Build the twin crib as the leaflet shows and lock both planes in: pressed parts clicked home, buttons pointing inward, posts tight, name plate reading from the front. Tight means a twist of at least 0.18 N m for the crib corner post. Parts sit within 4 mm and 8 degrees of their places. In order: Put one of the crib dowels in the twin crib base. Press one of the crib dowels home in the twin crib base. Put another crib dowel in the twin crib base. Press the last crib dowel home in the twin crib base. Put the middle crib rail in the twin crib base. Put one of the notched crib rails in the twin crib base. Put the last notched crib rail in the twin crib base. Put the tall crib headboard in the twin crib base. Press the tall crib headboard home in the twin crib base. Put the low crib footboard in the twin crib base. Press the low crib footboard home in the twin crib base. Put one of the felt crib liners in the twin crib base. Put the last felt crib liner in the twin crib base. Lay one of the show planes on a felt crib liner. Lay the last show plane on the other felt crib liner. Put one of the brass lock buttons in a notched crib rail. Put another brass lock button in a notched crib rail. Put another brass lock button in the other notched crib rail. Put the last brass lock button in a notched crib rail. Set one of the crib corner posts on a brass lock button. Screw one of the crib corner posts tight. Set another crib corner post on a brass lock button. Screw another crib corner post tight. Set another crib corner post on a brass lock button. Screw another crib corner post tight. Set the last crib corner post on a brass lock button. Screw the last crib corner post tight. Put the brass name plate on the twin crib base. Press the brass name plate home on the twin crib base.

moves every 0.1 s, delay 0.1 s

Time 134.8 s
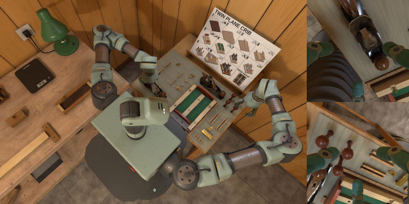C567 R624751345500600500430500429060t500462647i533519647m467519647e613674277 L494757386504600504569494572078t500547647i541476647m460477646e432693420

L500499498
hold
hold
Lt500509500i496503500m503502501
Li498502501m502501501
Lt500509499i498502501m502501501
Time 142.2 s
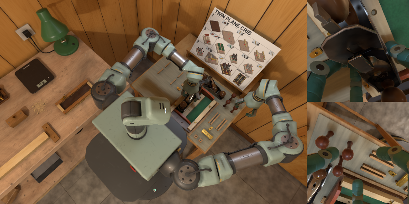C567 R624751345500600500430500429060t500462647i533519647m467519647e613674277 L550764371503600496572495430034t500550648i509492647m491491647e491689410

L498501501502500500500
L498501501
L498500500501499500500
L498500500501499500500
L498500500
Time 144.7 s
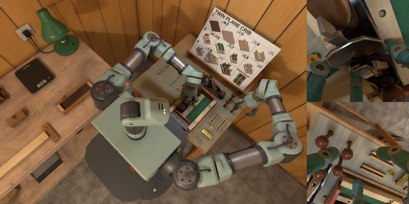C567 R624751345500600500430500429060t500462647i533519647m467519647e613674277 L550772371502600500572498431033t500550648i508492647m491492647e492694409

hold
L498496499
hold
Lt500515499i509495499m491495499
Lt500526496
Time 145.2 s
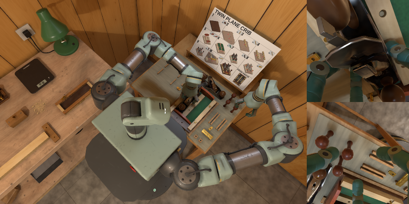C567 R624751345500600500430500429060t500462647i533519647m467519647e613674277 L550772371502600500572499431034t500550648i509492647m491492648e492694409

Lt500531494
Lt500516497i509495499m490494500
L498502500500500501500t500493502i507497501m494497501
Lt500483504i505499501m496500501
Lt500484502i502501501m499502500
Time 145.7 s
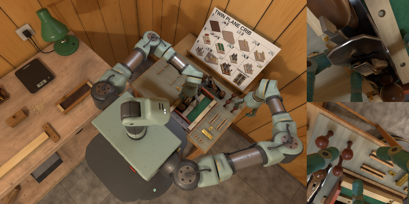C567 R624751345500600500430500429060t500462647i533519647m467519647e613674277 L550771371502600500572498431067t500575644i520486645m480485646e492693409

Lt500490501
Lt500495500i499502500
L499499499m500501500
Li500501500
hold
hold
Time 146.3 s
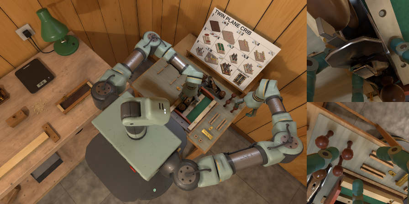C567 R624751345500600500430500429060t500462647i533519647m467519647e613674277 L550772371501600500572499431056t500558647i521487646m478487647e493694409

hold
hold
L498499501
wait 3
R488500512t500499500m499501500 L498483500
R477502526 L498466500
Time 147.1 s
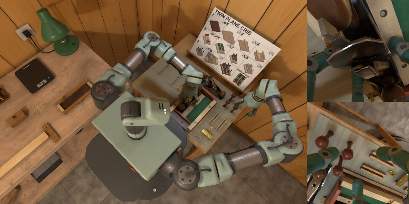C567 R624751345500600500430500429060t500462647i533519647m467519647e613674277 L550772372501600500572499431056t500558647i521488646m478487647e492694409

R463504542 L498450500
R456504550499500500500 L496444502
R451505556 L490440511
R450505557 L482440522500501500500
R451506556500500500500 L470455537
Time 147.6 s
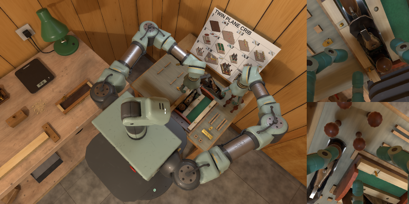C567 R607753366499600499430499429062t500461647i533519647m466520647e606677295 L548749374502600500572499431056t500558647i521488646m478488647e490680411

R454505553 L462472549500501501500
R461504543 L456491556
R470502532500500500500 L456503557500501501500
R484500517 L462522549500501501500
R493500506 L471536539
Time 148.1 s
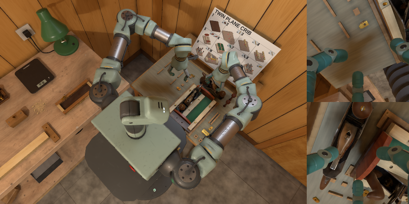C567 R589756387499600498430498429062t500461647i533519647m466520647e591681317 L531741397501600499571499430056t500558647i521488646m478488647e467670419

L482543523
L492536511
L497522502
R500498498 L499509499501500500500
hold
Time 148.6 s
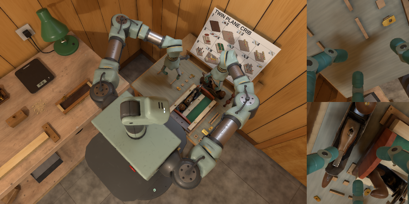C567 R588756388499600499430498429062t500461647i533519647m466520647e589681319 L524757406500600499571499429056t500558647i521488646m478488647e458679421

hold
hold
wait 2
R500499497 L501498498
hold
R501499497 L501498498
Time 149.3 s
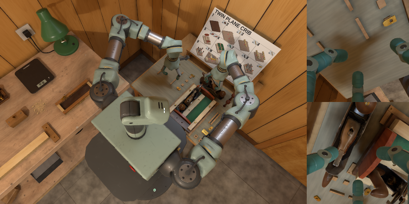C567 R588756388499600499430498429062t500461647i533519647m466520647e589681319 L524757406500600500571500429056t500558647i521488646m478488647e458679421

L501498498
hold
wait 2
Rt500492501i497499501m502499501
hold
Rt500491500
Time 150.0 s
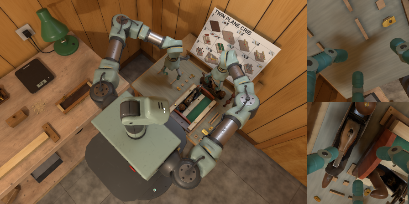C567 R588756388499600499430498429062t500459647i533519647m466520647e589681319 L525757406500600500571500429056t500558647i521488646m478488647e458679421

Rt500491500i498499501m502499501
Rt500491500i498498501m502499501
Rt500491500i498498501m502499501
Rt500491499i498499501m502498501
Rt500492499i497498500m503498500
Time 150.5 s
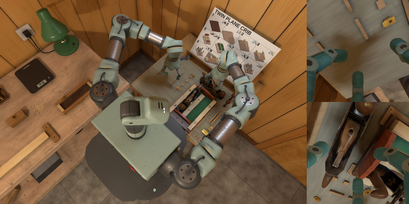C567 R588756388499600499430498429067t500445647i530517649m469518649e589681319 L525757406500600500571500429056t500558647i521488646m478488647e458679421

Rt500494499i496498500m503498500
Rt500496500i496498500m504498500
Rt500497500i496498500m504498500
Ri496498500m504498500
Ri496498499m504498499
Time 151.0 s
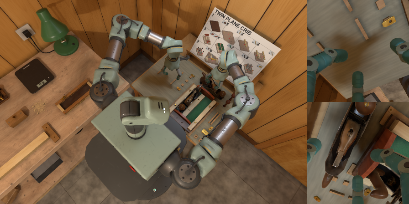C567 R588756388499600499430498429067t500436647i525514649m473515649e589681319 L525757406500600500571500429056t500558647i521488646m478488647e458679421

R499500498t500501500i489494498m512493498 Lt500494500i497502500m504502500
R499509497 Lt500486500i496502500
R498519497
R499529497t500501500i497498499 Lt500488500m502501500
R499532498 Lt500488500
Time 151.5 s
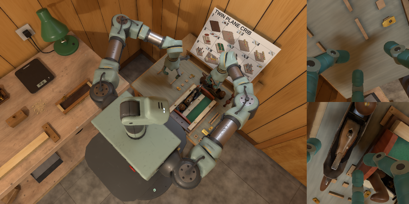C567 R588759387499600498430498429049t500436647i514508647m485509647e589683319 L525757406500600500571500429044t500547647i518489647m482489647e458679421

R499534498 Lt500488500
R499532498 Lt500488500
R500529498 Lt500487500
R500525498 Lt500487500
R499516497 Lt500496499i494503498m505503498
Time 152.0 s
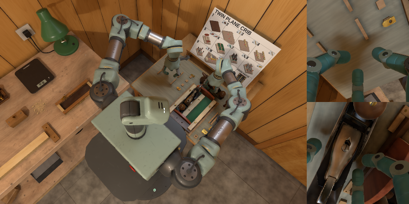C567 R588773387499600498430498429047t500436647i513508647m486508647e586694320 L525757406500600500571500429032t500531647i518490646m483490647e458679421

Lt500490495i484509492m515509492
R500500498 Lt500497499i497502499m503502499
R500498498 Lt500491498i494504497m506504497
Lt500503502i510495504m491495504
Lt500502502
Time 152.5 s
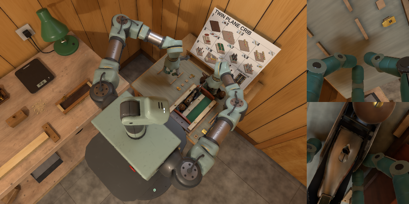C567 R588779387499600499430498429047t500436647i513508647m486508647e585697321 L525757406500600500571500429011t500518645i510494643m490494644e458679421

hold
hold
R500497498 Li501499501
hold
hold
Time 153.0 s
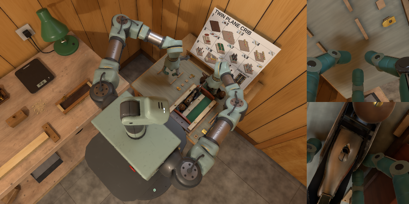C567 R588779387499600499430498429047t500436647i513508647m486508647e585697321 L525757406500600500571500429023t500520647i517490646m483490646e458679421

hold
R499499498t500515500i497498500m504498500
Rt500524500
hold
R498499497500500501500t500529497i498499500
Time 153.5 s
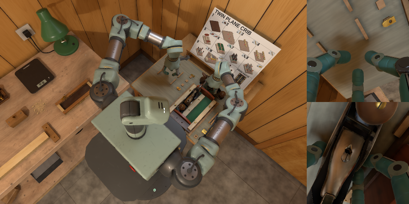C567 R588779388499600499430499429038t500447647i511508647m489508647e585696321 L525757406500600500571500429024t500520647i517490647m483490646e458679421

Rt500532494i497496499m502495498
Rt500533492i496492498m503492497
Rt500533491i496485496m504485495
Rt500533490i495479493m506479492
Ri492478491m510477490
Ri490477489m510477489
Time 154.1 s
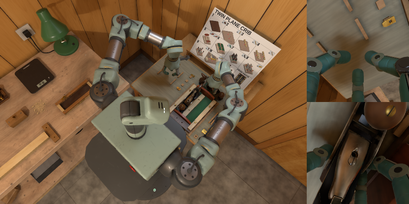C567 R588779388498600498430498429037t500454647i510513648m489513648e585696321 L525757406500600500571500429024t500520647i517490647m483490646e458679421

hold
hold
R499477498
R499456498
R499441497501503500500
R496439494501507500500
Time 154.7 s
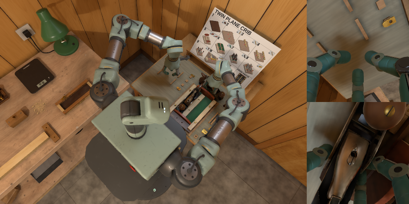C567 R588774387498600498430497429036t500453647i510512647m489512648e587693320 L525757406500600500571500429024t500520647i517490647m483490646e458679421

R492448488501515500500
R488455484501522499500
R486468480500527500500
R484476479500529500500
R484484479500530500500
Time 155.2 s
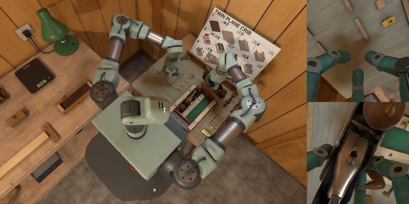C567 R585754383498600499417498445036t500453647i510512647m489512648e594679314 L525757406500600500571500429024t500520647i517490647m483490646e458679421

R484488479500530500500
R484491479500530500500
R483493479500529500500
R483495479500529500500
R484496479500530500500
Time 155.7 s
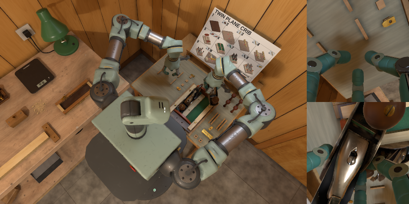C567 R577749373498600500400498493036t500453647i510512647m489512648e599677307 L525757406500600500571500429024t500520647i517490647m483490646e458679421

R484498479500530500500
R484499479500530500500
R483502479500530500500
R483505479500530500500
R483512479500529499500
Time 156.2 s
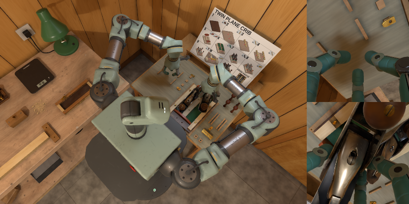C567 R570750365497600501408497540036t500453647i510512647m489512648e603681301 L525757406500600500571500429024t500520647i517490647m483490646e458679421

R485518480499527499500
R489524486499519500500
R494526492500510500500
R498518497
R499506498500501499500
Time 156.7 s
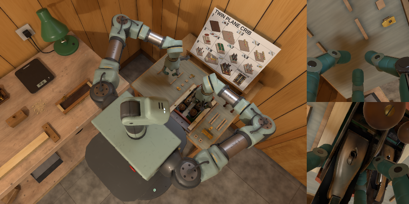C567 R564761358497600502428497569036t500453647i510512647m489512648e604691298 L525757406500600500571500429024t500520647i517490647m483490646e458679421

hold
hold
hold
hold
R500498498500500498500
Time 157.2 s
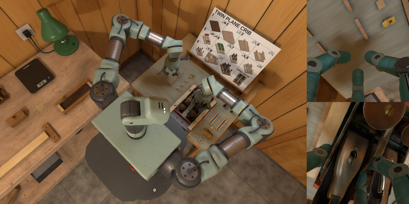C567 R564763357498600502429497570036t500453647i510512647m489512648e603693298 L525757406500600500571500429024t500520647i517490647m483490646e458679421

R500500498
R500501498501499497500
R500501498501499497500
R500501498
R500502498
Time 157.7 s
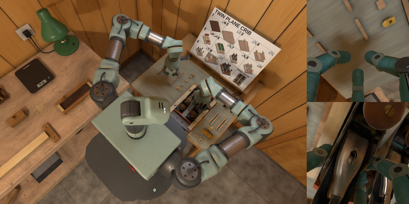C567 R564765357501600503428498570036t500453647i510512647m489512648e603694298 L525757406500600500571500429024t500520647i517490647m483490646e458679421

hold
R500499498
hold
R499498498
R499498499
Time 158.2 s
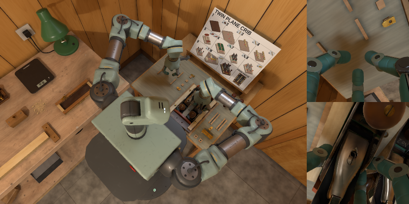C567 R564767357501600503428498569036t500453647i510512647m489512648e603695298 L525757406500600500571500429024t500520647i517490647m483490646e458679421

R499498499
R499499499
R500500499
R500501498
R500501498
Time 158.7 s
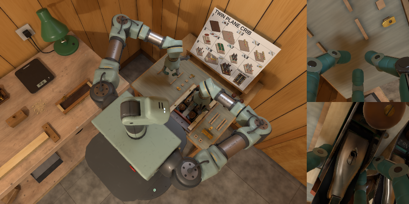C567 R564769357501600503428498569036t500453647i510512647m489512648e603696298 L525757406500600500571500429024t500520647i517490647m483490646e458679421

R499501498
R499502499
R499501499
R499502498
R499501498
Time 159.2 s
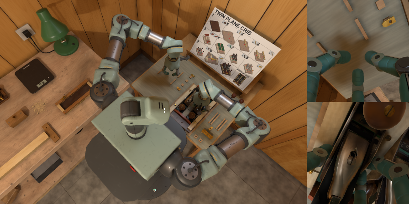C567 R564771357501600503428499570036t500453647i510512647m489512648e602698298 L525757406500600500571500429024t500520647i517490647m483490646e458679421

R500501499
R500499499
hold
hold
Rt500487500i509505500m492504500
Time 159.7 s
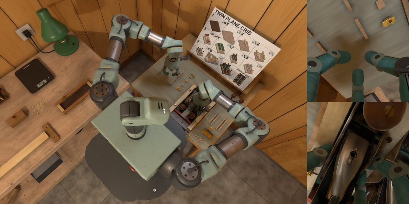C567 R564772357501600503428499569036t500453647i510512647m489512647e602698298 L525757406500600500571500429024t500520647i517490647m483490646e458679421

Rt500475498i509505499m491505500
Rt500468496m491505499
Rt500479496i510506499m490506499
R500502498t500503500i505500500m496500500
Rt500515502i502497500m499497500
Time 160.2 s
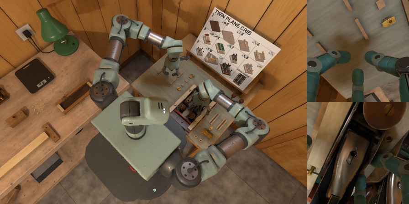C567 R564772357501600503428499570068t500425644i519517646m480516646e602698298 L525757406500600500571500429024t500520647i517490647m483490646e458679421

R499501499t500516503i500495501
Rt500509501m501497500
Rt500507500
Rt500508500i499497500
Rt500508500i499497500
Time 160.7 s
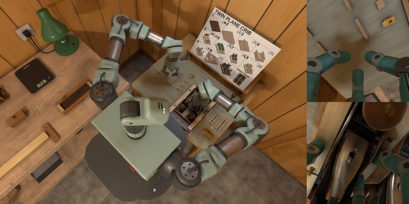C567 R564773357502600503428499569056t500442647i521514647m479514647e602699299 L525757406500600500571500429024t500520647i517490647m483490646e458679421

Rt500505500i499496500
Rt500499500i499496499
R500497498t500493500 L501500497
R500484498t500487500i499497498 L509508489
R501468498i500498498 L518518480
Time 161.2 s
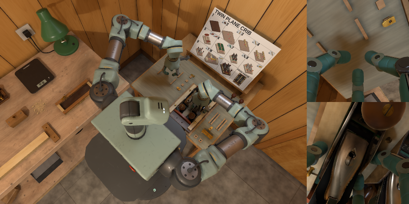C567 R564772357502600503428499569055t500443647i521512647m479513647e602699299 L525757406500600500571500429024t500520647i517490647m483490646e458679421

R502449499t500499500i500499498 L529529470
R504438497500498501500t500505500i501500499 L534535465
R514435493500492501500t500506500i501502501m500499500 L531532466
R528441487500484500500 L523525474
R544459481499475500500 L513513485
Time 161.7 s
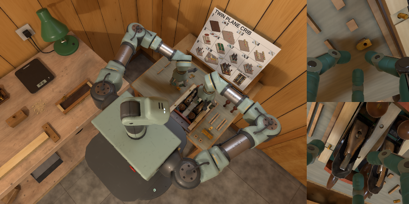C567 R567749356501600503424498565056t500441647i521512646m479513647e605685297 L538771393500600500571500429024t500520647i517490647m483490646e474689417

R555475477499469500500t500501500
R563490474499465500500
R565495473499464500500
R565499473499463500500
R565499473499463499500
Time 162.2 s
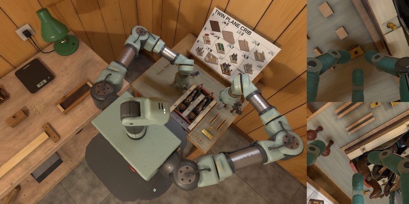C567 R594740345499600502402499520056t500442647i521512646m479512647e612673278 L540773390500600500571500429024t500520647i517490647m483490646e478692416

R565499474499463499500
R564500474499463499500
R561507475499465499500
R555516477500468499500
R538523483500477499500
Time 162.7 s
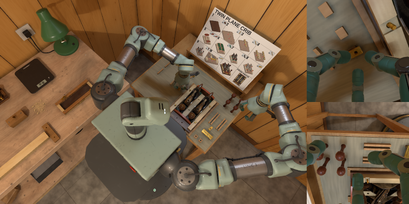C567 R624742334499600500407499464056t500442647i521512646m479512647e614670265 L540773390500600500571500429024t500520647i517490647m483490646e478692416

R522525490500487499500
R507517496
R501507499500498499500
hold
hold
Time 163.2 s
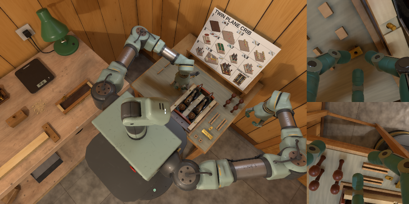C567 R632750330499600500414499449056t500442647i521512646m479512647e615674263 L540773390500600500571500429024t500520647i517490647m483490646e478692416

hold
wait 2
R498499501 L498499500
R497499502 L497500501
hold
hold
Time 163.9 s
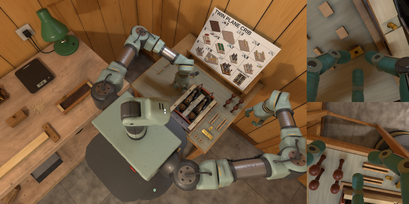C567 R632750331500600500414500449056t500442647i521512646m479512647e615674263 L540773391500600500571500429024t500520647i517490647m483490646e478692416

hold
Rt500505500i503502500m497502500 L499508499
Rt500514500 L499517499500499500500
L499523499
Rt500512500 L499521500
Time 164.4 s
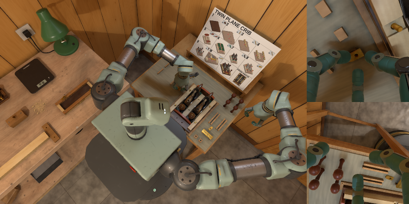C567 R632750331500600500414500449055t500447647i523513646m477513647e615675263 L540776390500600500571500430024t500520647i517490647m483490646e478694415

Rt500512500 L499513500
Rt500512500
Rt500512500 L499500500
Rt500503499i495497499m505497498
Rt500510496i484491493m516491493
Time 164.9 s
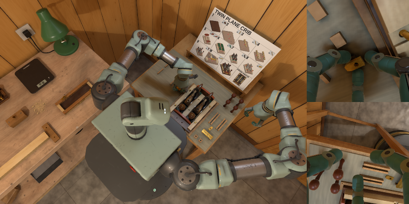C567 R632750331500600500414500449044t500467647i524514646m476514647e615675263 L540782391500600500571500430024t500520647i517490647m483490646e479698414

Rt500503499i498499499m503498499 Lt500495500i496502500m503502500
Rt500510498i493496497m508495497 Li496503500m504502500
Rt500499502i509505504m491505504 Lt500495500i496503500
Lt500495500i495503500m502501500
Lt500497499i495502498m504502498
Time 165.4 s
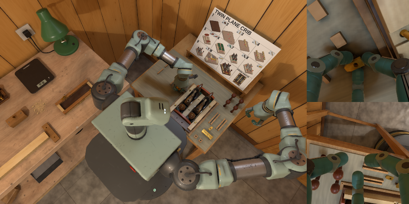C567 R632750331500600500414500449028t500475645i518511645m482510645e615675263 L540782391500600500571500430016t500515647i515492647m485492647e478698414

Lt500496497i493504495m507504496
Rm498501500 L499497499
L499487499t500495498i492504496m508504497
L499474499i491503497m509504497
L499456500t500494498i490503496m510504496
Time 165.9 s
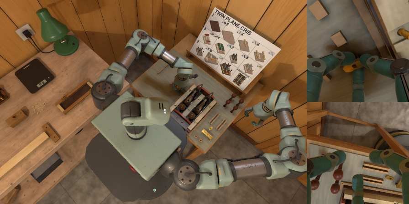C567 R632750331500600500414500449039t500472646i524514647m476514647e615675263 L540780391500600500571500430011t500511645i513494645m487493646e478697415

L498443500i489504495m511505495
L499433500t500494497
L499429499i488505494m512505494
L500428499t500493497i487506494m513506494
L502429497500500501500t500492496i486506493m514507492
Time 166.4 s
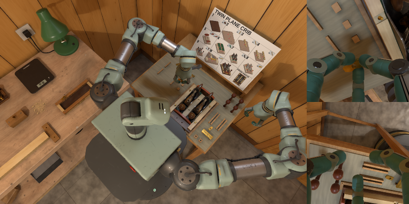C567 R632750331500600500414500449039t500472646i524514647m476514646e615674263 L540756391501600500571500430010t500511645i512494646m487494646e476681417

L510433490501500502500
L521440481
L535457470502500503500
L546474462503500504500e561485466
L553489457504500504500
